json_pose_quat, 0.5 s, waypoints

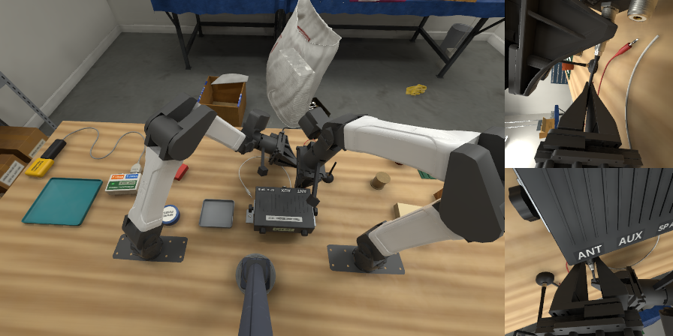R 251 -124 55, 13 24 -96, 0 97 24, 17. L 330 -124 54, -16 -94 -29, -3 29 -96, 4. Camera -88 4 634, 57 3 -82, 5 -100 0
{"right": {"position": [0.251, -0.124, 0.055], "rotation": [0.065, 0.009, 0.991, 0.120], "gripper": 0.017}, "left": {"position": [0.330, -0.124, 0.054], "rotation": [0.075, -0.037, -0.801, 0.593], "gripper": 0.004}}

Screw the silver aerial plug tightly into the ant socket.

{"right": {"position": [0.251, -0.123, 0.055], "rotation": [0.088, -0.012, 0.985, -0.146], "gripper": 0.028}, "left": {"position": [0.330, -0.123, 0.054], "rotation": [0.074, -0.036, -0.801, 0.593], "gripper": 0.002}}
